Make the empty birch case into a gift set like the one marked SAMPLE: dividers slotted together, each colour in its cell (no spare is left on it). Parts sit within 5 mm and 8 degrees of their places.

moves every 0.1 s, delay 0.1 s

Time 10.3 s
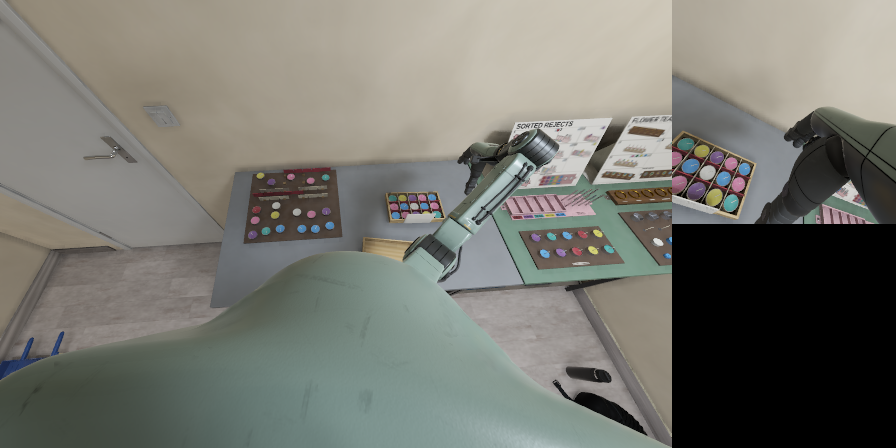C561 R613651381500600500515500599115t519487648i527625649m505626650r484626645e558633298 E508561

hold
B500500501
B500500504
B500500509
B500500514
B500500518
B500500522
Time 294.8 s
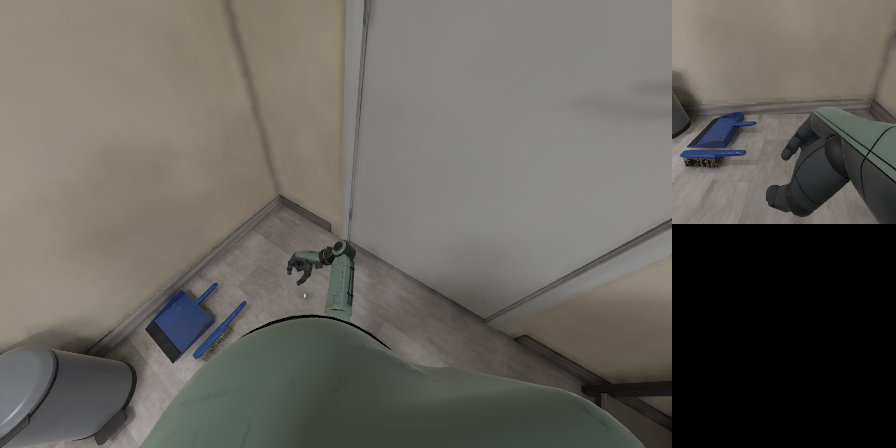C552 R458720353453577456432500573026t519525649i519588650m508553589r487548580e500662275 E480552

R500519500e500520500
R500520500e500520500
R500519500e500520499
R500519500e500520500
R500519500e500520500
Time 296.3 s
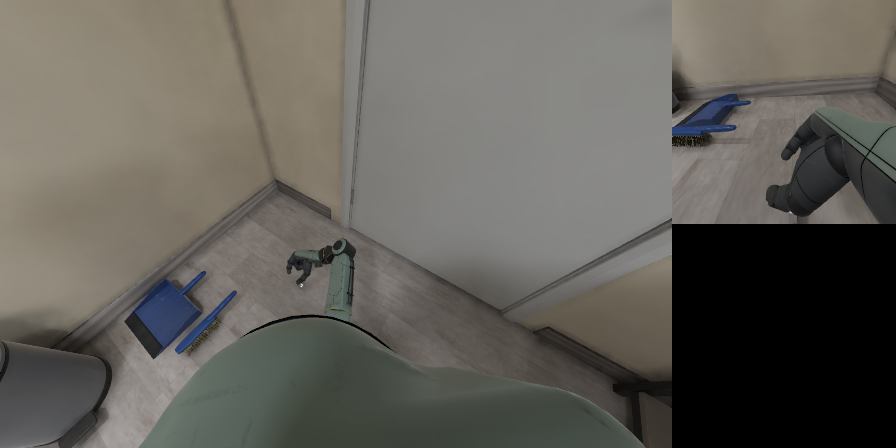C552 R458718353453577456432500573026t519525649i519588650m508553589r487548580e500663274 E480552

hold
hold
hold
R502506500
R505513500
R508522501500499500500
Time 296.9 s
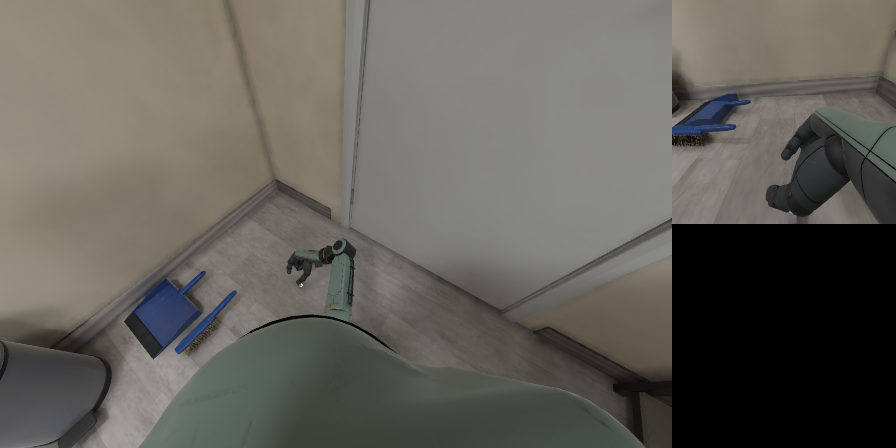C552 R458719353453577456432500573026t519525649i519588650m508553589r487548580e500664275 E480552

R511529502
R512531502
R511528501
R508521501
R505513501501499499500
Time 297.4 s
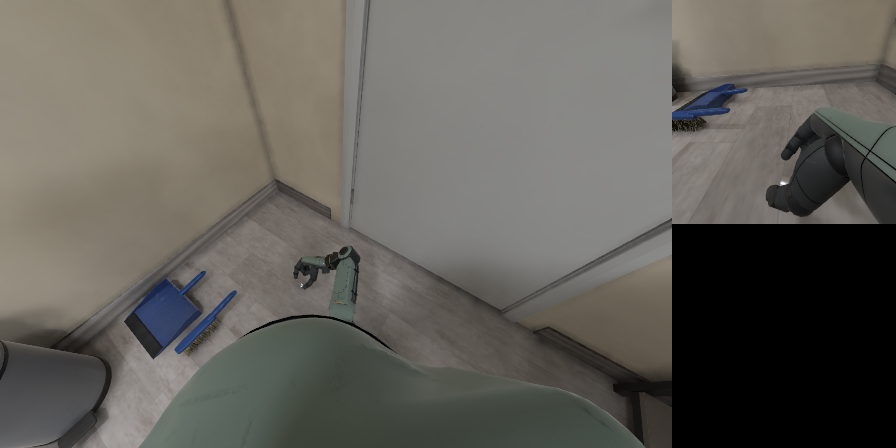C552 R464735354453576455431500572026t519525649i519588650m508553589r487548580e503661283 E480552

R503507500
hold
R500500500
hold
R499500501
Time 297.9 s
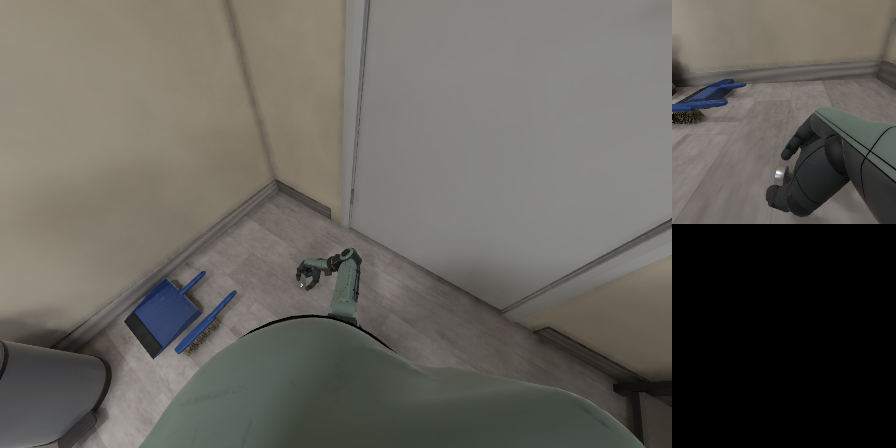C552 R465737354454577455430500572026t519525649i519588650m508553589r487548580e503660284 E480552

R496503504
R493507507
R494516506499500500500
R497522503
R499519501
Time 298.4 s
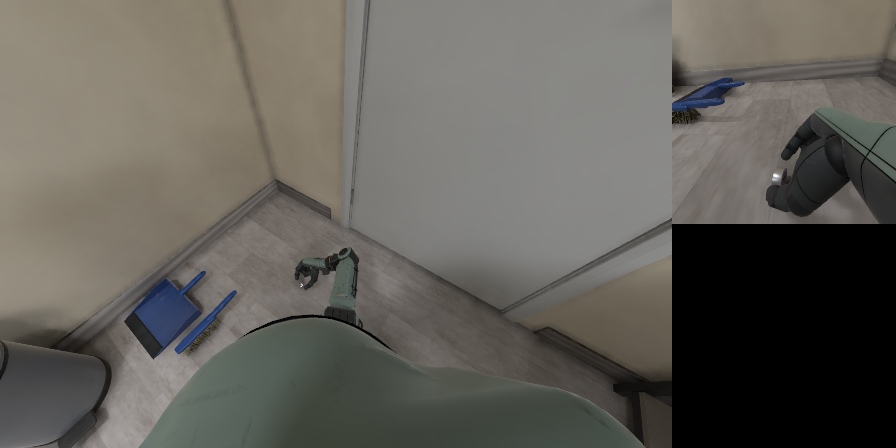C552 R463741356454576455430500572026t519525649i519588650m508553589r487548580e503658290 E480552

R500511500
R501505500
hold
hold
Rt500502500i500497500
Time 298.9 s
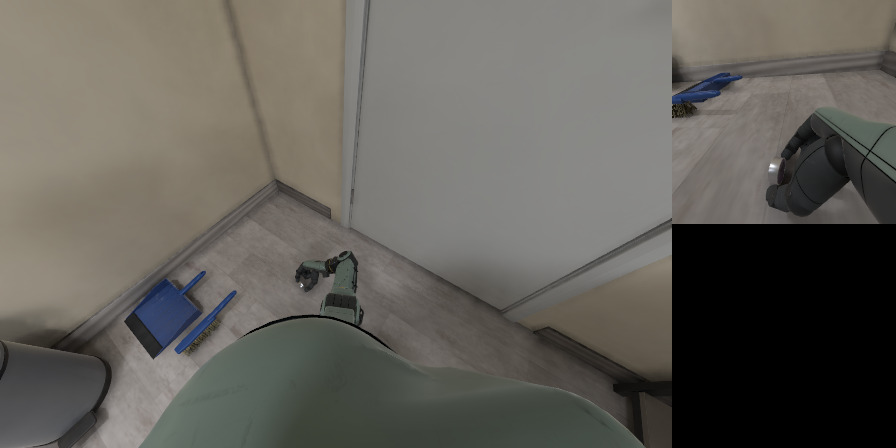C552 R463747356454576455430500572026t519525649i519588650m508553589r487548580e504654296 E480552

Rt500506500i500494500
hold
Ri501494500
Rt500499500i500498500
Rt501503499i501494498m500500499r500500499
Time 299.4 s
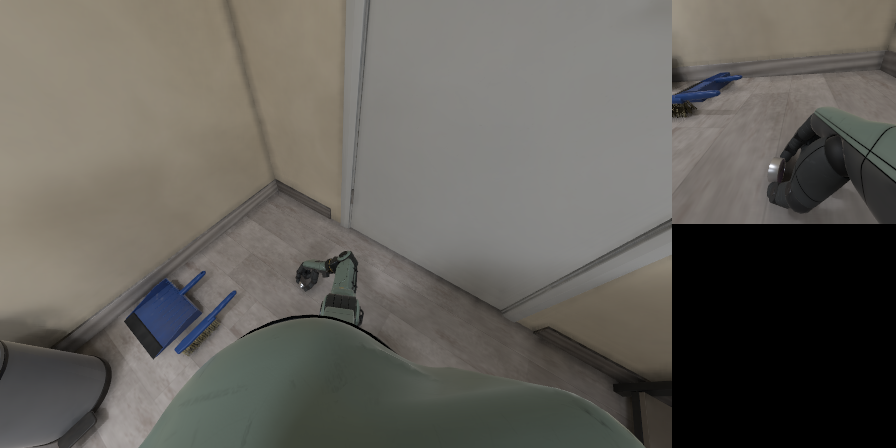C552 R463747356454576455430501572020t519529649i520583651m508553589r487548580e504654295 E480552

Rt501508499i501491498m500499496r500500496
Ri501493498
Rt501509499m500500496r500500496
Ri501493499m500500496r500500497
Rt500507498m500500496r500500497
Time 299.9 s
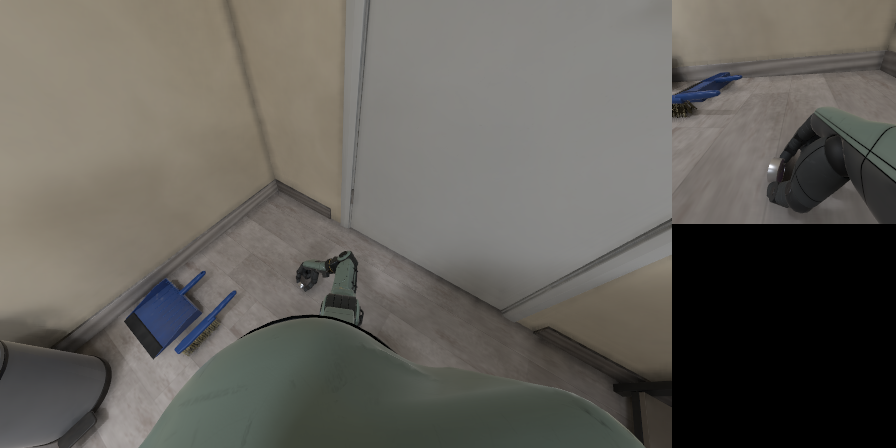C552 R463747356454576455430501572018t520529649i520581650m508552585r487548576e504654295 E480552

Rm500500496r500500497
Rm500500496r500501497
hold
Rt501507499m500500497r500501497
hold
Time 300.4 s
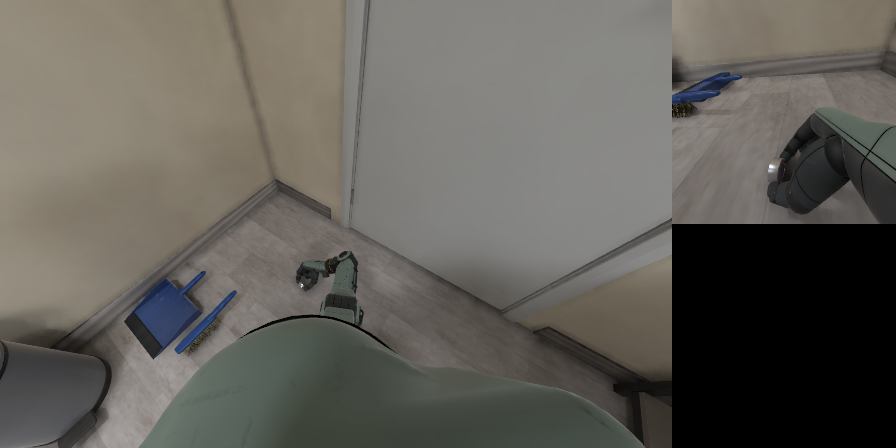C552 R463747356454576455430501572018t519529648i520581650m509552579r487549571e504654295 E480552

Rm500501498r500501497
hold
R500498500e500498500
R500495500m500501499r500502499e500495500
R500492500e500492500
R500489500e500488500
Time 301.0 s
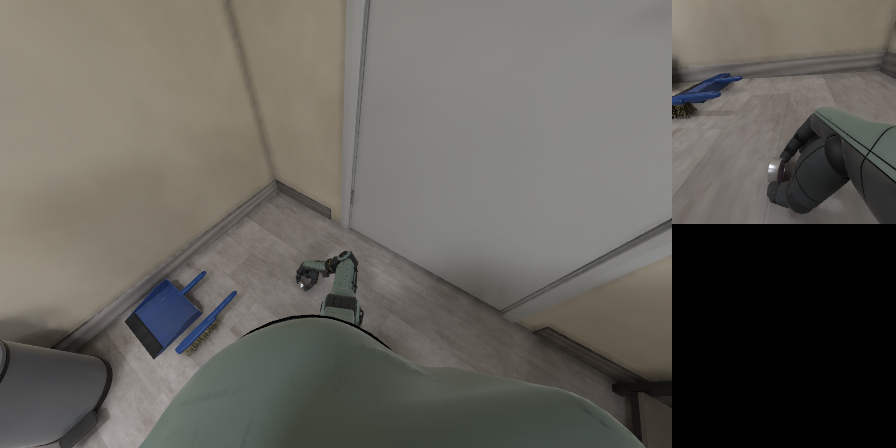C552 R463747356454576455430501572019t520529648i520581650m508554576r487551567e504655295 E480552

R500486500e500485501
R500483500e500482501
R500480500e500481499
R500478500e500482496
R500475500e499485493
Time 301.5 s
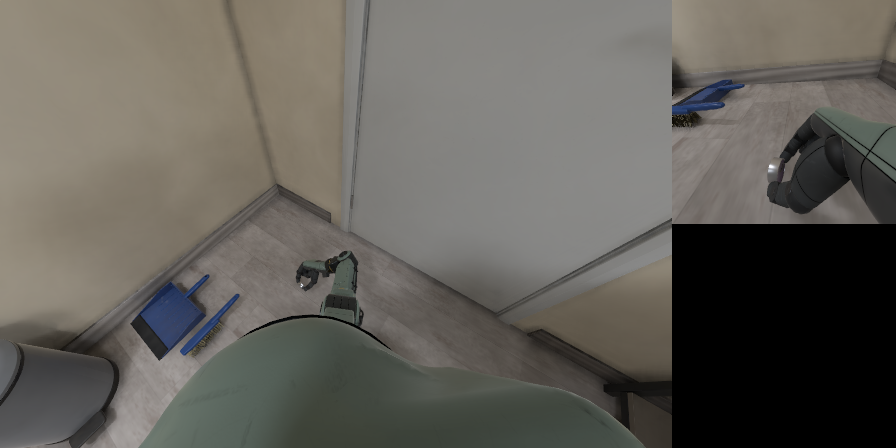C552 R463746357454577455430501572019t520529648i520581650m508554576r487552567e504656295 E480552

R500477500e500483496
R500480499e500481499
R499481499e500480500
R500481500e500480501
R500482500e501479502
